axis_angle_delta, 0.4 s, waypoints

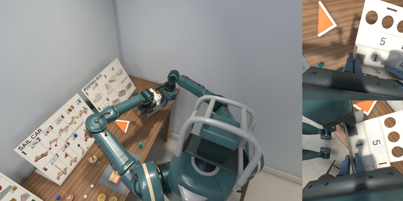R 525 -24 940, -5 28 -96, 95 31 4, 16. L 509 88 912, 28 -6 -96, 31 -94 15, 1. Base. Camera -194 277 1730, 68 -21 -70, -29 -96 0

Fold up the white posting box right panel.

right position: 1.2 -4.7 1.2; rotation: 0.91 0.17 -0.38 11.5
left position: 1.5 0.3 -0.5; rotation: -0.51 0.08 -0.86 6.4; gripper: 0.0
